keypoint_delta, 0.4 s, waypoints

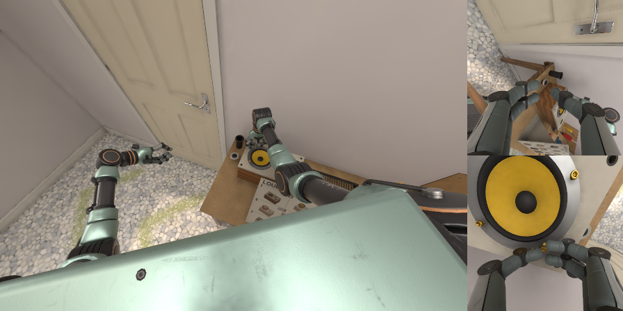R 123 730 493, 0 100 0, -100 0 -2, 2, tips 0 -12 130, 12 9 131, -12 7 130. L -315 639 398, 58 61 54, 44 -79 42, 17, tips 0 17 145, 12 -16 147, -12 -17 147. Base. Camera 1670, 0 86 51, 100 0 0

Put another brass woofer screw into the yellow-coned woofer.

R500506500500500500500500500t500500500i500499500m500500500 L500499500498504498502497502t500500500i500500500m500500500 B500500500
